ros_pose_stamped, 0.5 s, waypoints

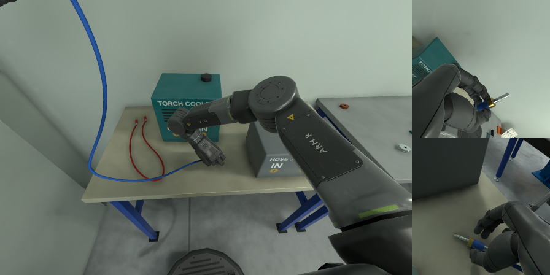R 464 -112 27, 24 -28 -93, -83 -55 -5, 24, tips 15 27 124, 23 66 125, 6 67 125, -10 40 66, -21 39 60. L 336 118 594, 14 -99 9, -93 -9 36, 10, tips 14 -33 124, 23 -57 125, 6 -59 124, -10 -43 56, -22 -41 51. Base. Head -9 46. Camera 80 -9 562, 68 -11 -73, -15 -99 0
right_pose: {position: {x: 0.4642, y: -0.1120, z: 0.0271}, orientation: {x: 0.863, y: -0.468, z: 0.179, w: 0.068}}
right_gripper: {position: 0.0243}
right_thumb: {thumb_x: 0.0147, thumb_y: 0.0273, thumb_z: 0.1244}
right_index: {index_x: 0.0233, index_y: 0.0665, index_z: 0.1252}
right_middle: {middle_x: 0.0060, middle_y: 0.0668, middle_z: 0.1253}
right_ring: {ring_x: -0.0097, ring_y: 0.0401, ring_z: 0.0661}
right_little: {little_x: -0.0215, little_y: 0.0391, little_z: 0.0596}
left_pose: {position: {x: 0.3357, y: 0.1181, z: 0.5943}, orientation: {x: 0.579, y: -0.343, z: 0.460, w: 0.579}}
left_gripper: {position: 0.0096}
left_thumb: {thumb_x: 0.0138, thumb_y: -0.0334, thumb_z: 0.1240}
left_index: {index_x: 0.0233, index_y: -0.0573, index_z: 0.1248}
left_middle: {middle_x: 0.0057, middle_y: -0.0587, middle_z: 0.1242}
left_ring: {ring_x: -0.0100, ring_y: -0.0431, ring_z: 0.0558}
left_little: {little_x: -0.0218, little_y: -0.0415, little_z: 0.0507}
base: {forward: 0.0000, left: 0.0000, turn_left: 0.000}
head: {pan: -0.151, tilt: 0.798}

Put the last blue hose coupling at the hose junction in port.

right_pose: {position: {x: 0.4645, y: -0.1117, z: 0.0184}, orientation: {x: 0.863, y: -0.467, z: 0.179, w: 0.066}}
right_thumb: {thumb_x: 0.0146, thumb_y: 0.0274, thumb_z: 0.1244}
right_index: {index_x: 0.0233, index_y: 0.0664, index_z: 0.1252}
right_middle: {middle_x: 0.0060, middle_y: 0.0672, middle_z: 0.1253}
right_ring: {ring_x: -0.0097, ring_y: 0.0401, ring_z: 0.0662}
right_little: {little_x: -0.0214, little_y: 0.0391, little_z: 0.0597}
left_pose: {position: {x: 0.3354, y: 0.1175, z: 0.5943}, orientation: {x: 0.579, y: -0.343, z: 0.460, w: 0.580}}
left_gripper: {position: 0.0000}
left_thumb: {thumb_x: 0.0160, thumb_y: -0.0533, thumb_z: 0.1171}
left_index: {index_x: 0.0213, index_y: -0.0477, index_z: 0.1213}
left_middle: {middle_x: 0.0057, middle_y: -0.0497, middle_z: 0.1199}
left_ring: {ring_x: -0.0101, ring_y: -0.0433, ring_z: 0.0557}
left_little: {little_x: -0.0211, little_y: -0.0406, little_z: 0.0514}
base: {forward: 0.0002, left: -0.0002, turn_left: 0.000}
